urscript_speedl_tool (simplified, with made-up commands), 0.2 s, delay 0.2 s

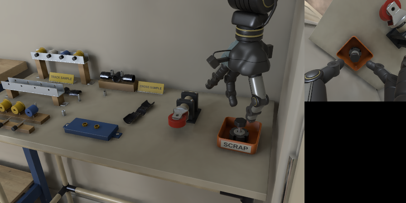R 204 393 659, 0 100 0, -29 0 96, 57, tips 0 -41 176, 30 122 159, 0 39 178, -30 125 157. Camera 500, -3 49 87, 100 6 0

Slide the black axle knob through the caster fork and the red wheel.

speedl(in_tool([-0.001, -0.002, 0.036, 0.00, 0.00, 0.00]), a=5)
rq_move(164)
set_thumb([0.000, 0.016, 0.000])
set_index([0.000, 0.000, 0.000])
set_middle([0.000, -0.009, 0.000])
set_ring([0.000, 0.000, 0.000])
